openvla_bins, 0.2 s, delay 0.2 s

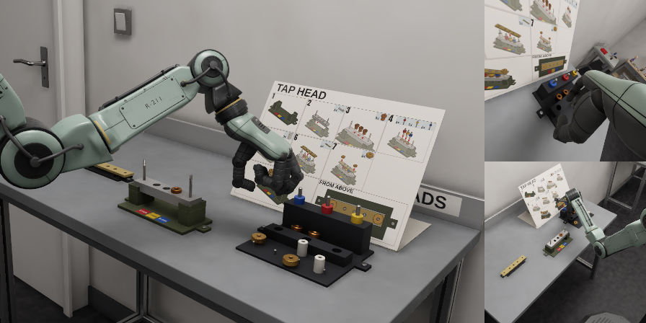R 43 65 1042, -7 95 30, 96 14 -23, 22, tips 22 28 129, 22 85 130, 8 52 90, -13 48 79. Camera 453, 6 -95 -29

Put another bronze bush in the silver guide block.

148 137 123 126 153 136 49 128 128 128 128 128 128 128 128 128 128 128 128
